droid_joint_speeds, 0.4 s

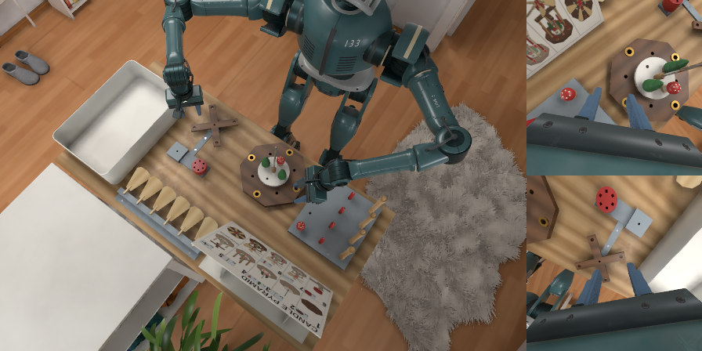R joints 88 66 -82 102 -89 97 0, 445 -343 1010, -1 0 -100, 59 -81 -1, 46. L joints 97 42 -112 101 -84 43 -7, 512 102 940, 23 -44 -87, -88 -47 1, 44. Torso joints 409. Base. Camera 889 176 2078, -31 -17 -94, -47 89 -1

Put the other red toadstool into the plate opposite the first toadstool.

[0.05, 0.01, -0.07, 0.00, 0.01, -0.03, 0.00, 0.59, -0.49, -0.23, 0.54, -1.30, 0.82, 0.83, -2.27, 0.60, 0.005, 0.000, 0.000, 0.000]
